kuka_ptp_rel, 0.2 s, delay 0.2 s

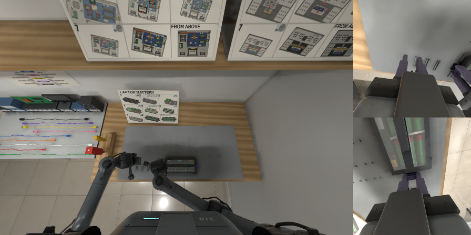R joints -7 -8 -63 76 46 -76 107, 197 102 44, -1 0 -100, -100 -1 1, 23. L joints -25 22 -2 108 -64 -69 75, 227 273 75, 0 0 -100, 1 -100 0, 25. Torso joints 640. Base. Head 0 69. Camera 216 0 947, 36 0 -93, 0 -100 0

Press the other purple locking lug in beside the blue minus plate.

R: PTP_REL {A1 -0.26, A2 -0.31, A3 0.84, A4 -0.84, A5 -0.82, A6 0.91, A7 0.08}
R: GRIP(0.5)
L: PTP_REL {A1 0.01, A2 0.01, A3 -0.05, A4 -0.02, A5 0.07, A6 0.01, A7 -0.03}
